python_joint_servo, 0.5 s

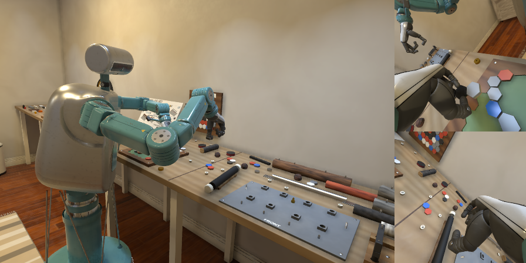R joints 84 50 -46 107 71 -83 19, 582 -222 189, 4 2 -100, 88 48 4, 23, tips 17 21 106, 16 73 107, 6 44 74. L joints 95 50 -86 127 83 -52 0, 428 78 74, 2 -4 -100, -24 97 -4, 16, tips 17 -25 107, 17 -67 108, 6 -45 63. Torso joints 179. Base. Camera 199 -1125 446, 30 93 -22, 95 -30 5
right.servo_j([1.470, 0.868, -0.805, 1.862, 1.234, -1.449, 0.333])
right.gripper.move(0.023)
right.move_thumb(0.017, 0.021, 0.106)
right.move_index(0.016, 0.073, 0.107)
right.move_middle(0.006, 0.044, 0.074)
left.servo_j([1.666, 0.880, -1.505, 2.220, 1.445, -0.899, 0.008])
left.gripper.move(0.016)
left.move_thumb(0.017, -0.025, 0.107)
left.move_index(0.017, -0.067, 0.108)
left.move_middle(0.006, -0.045, 0.063)
torso.move(0.179)
base.move(0.000, 0.000, 0.000)

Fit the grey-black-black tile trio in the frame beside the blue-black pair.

right.servo_j([1.471, 0.867, -0.806, 1.862, 1.234, -1.450, 0.333])
right.move_thumb(0.017, 0.020, 0.107)
left.servo_j([1.599, 1.072, -1.419, 2.121, 2.013, -1.167, -0.989])
left.gripper.move(0.001)
left.move_thumb(0.018, -0.035, 0.102)
left.move_index(0.018, -0.056, 0.103)
